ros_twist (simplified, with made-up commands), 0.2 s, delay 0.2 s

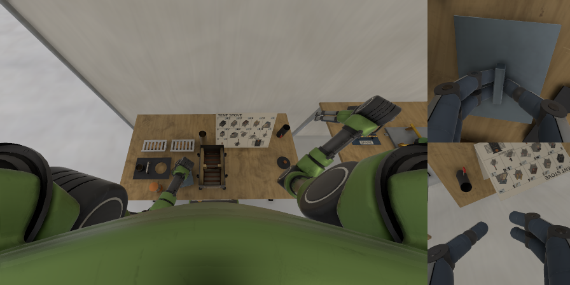R 481 -521 488, 51 30 -81, 5 93 37, 27, tips 0 -23 145, 12 22 147, -12 22 146. L 290 215 58, 1 -5 -100, -26 96 -5, 5, tips 0 12 144, 12 -11 146, -12 -11 146. Base. Head 0 66. Camera 93 -1 1070, 41 0 -91, 0 -100 0

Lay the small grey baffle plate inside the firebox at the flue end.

right_twist: {linear: {x: 0.000, y: 0.000, z: 0.000}, angular: {x: 0.00, y: 0.00, z: 0.00}}
right_gripper: {position: 0.027}
right_thumb: {thumb_x: 0.000, thumb_y: 0.000, thumb_z: 0.000}
right_index: {index_x: 0.000, index_y: 0.000, index_z: 0.000}
right_middle: {middle_x: 0.000, middle_y: 0.000, middle_z: 0.000}
left_twist: {linear: {x: 0.090, y: -0.005, z: 0.246}, angular: {x: -0.05, y: -0.01, z: -0.32}}
left_gripper: {position: 0.000}
left_thumb: {thumb_x: 0.000, thumb_y: 0.000, thumb_z: 0.000}
left_index: {index_x: 0.000, index_y: 0.000, index_z: 0.000}
left_middle: {middle_x: 0.000, middle_y: 0.000, middle_z: 0.000}
cmd_vel: {linear: {x: 0.000, y: 0.000}, angular: {z: 0.00}}
head: {pan: 0.00, tilt: 0.00}
